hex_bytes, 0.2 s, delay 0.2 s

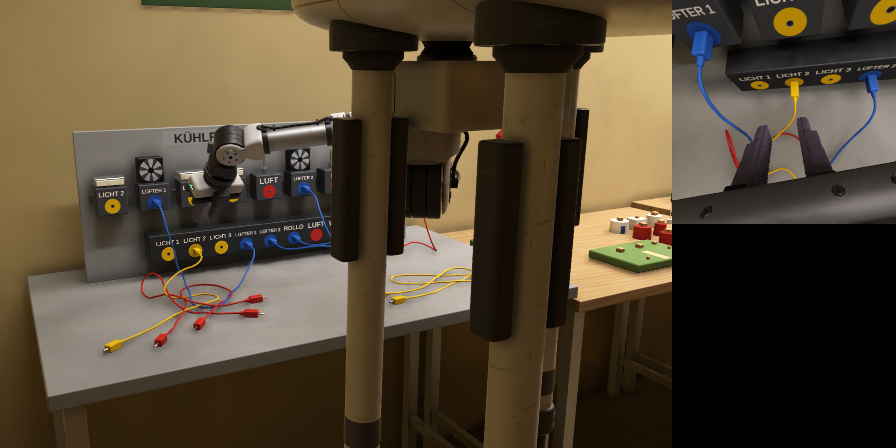R -300 333 1456, -38 77 52, 81 0 59, 28. Base. Camera 508, 0 24 97, 100 0 0

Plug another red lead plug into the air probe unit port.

7C17A38609CF8075E1BF1800800800
